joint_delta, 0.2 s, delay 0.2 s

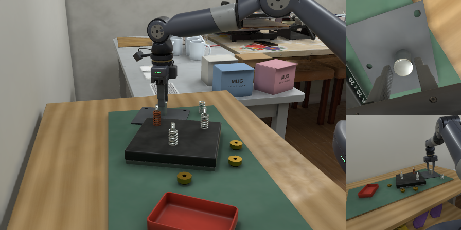R joints 5 64 37 -1 79 -5, 695 -59 63, -1 -1 -100, 0 -100 1, 38. Torso joints 535. Base. Camera 465 999 444, 17 -91 -37, -98 -18 0

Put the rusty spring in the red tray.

R473457460500583526500 B500500500
